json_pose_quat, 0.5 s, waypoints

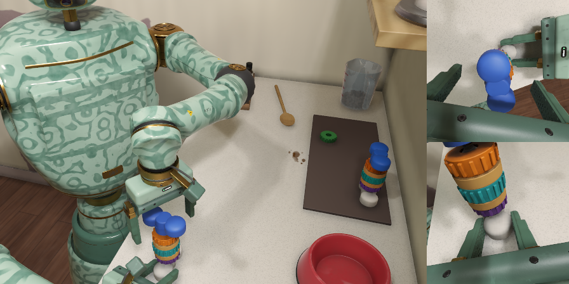R 517 -51 18, -39 82 -42, 90 43 0, 39. L 501 -29 130, -1 -1 -100, -1 -100 1, 106. Base. Camera 953 -243 667, -66 48 -58, 59 81 0
{"right": {"position": [0.517, -0.051, 0.018], "rotation": [0.456, -0.450, -0.712, -0.288], "gripper": 0.039}, "left": {"position": [0.501, -0.029, 0.130], "rotation": [0.003, 1.000, -0.004, -0.005], "gripper": 0.106}, "base": [0.000, 0.000, 0.000]}

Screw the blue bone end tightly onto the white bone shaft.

{"right": {"gripper": 0.000}, "left": {"position": [0.501, -0.028, 0.132], "rotation": [0.000, 0.826, 0.564, -0.003]}}
